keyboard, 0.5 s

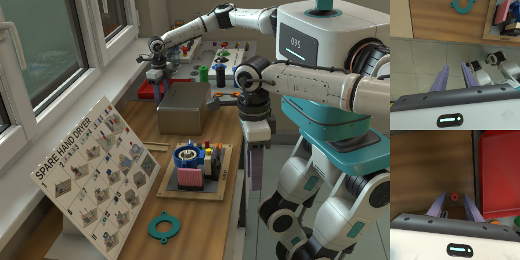R -191 742 1545, 0 100 0, 46 0 89, 55. L 95 566 747, 0 100 0, -4 0 100, 40. Base. Camera 764, -4 50 87, 100 8 0

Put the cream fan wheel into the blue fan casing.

R> d1 f6 s1 x40
